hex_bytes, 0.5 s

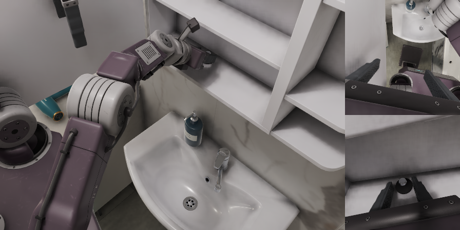R 98 627 752, 51 58 63, 77 0 -63, 46. L -217 413 590, 0 100 0, 48 0 -88, 110. Camera 1938, 0 77 64, 100 0 0

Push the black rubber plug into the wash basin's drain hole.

8398038778008008009418057FD801800800800000
